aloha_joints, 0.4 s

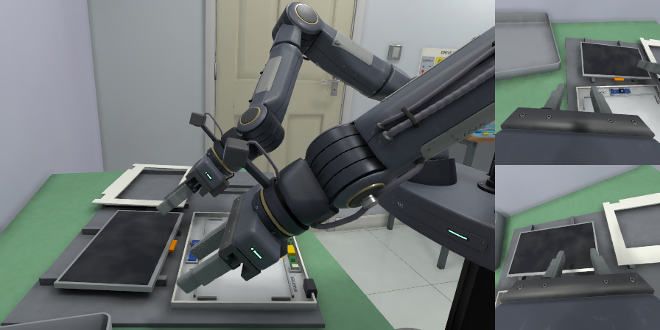R joints 11 57 26 92 58 -50 117, 668 -178 69, 73 -22 -65, -38 -92 -11, 50. L joints 0 53 9 86 13 2 137, 675 57 86, 62 -41 -67, -48 -87 9, 50. Torso joints 496. Camera 764 414 341, -38 -87 -31, -92 38 4
[0.000, 0.924, 0.149, 1.498, 0.222, 0.038, 2.383, 0.46, 0.187, 0.991, 0.462, 1.613, 1.015, -0.871, 2.043, 0.45, 0.496]

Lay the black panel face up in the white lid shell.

[-0.190, 1.153, -0.021, 1.090, 0.218, 0.203, 2.641, 0.46, 0.288, 0.957, 0.460, 1.597, 0.950, -0.759, 2.071, 0.45, 0.497]
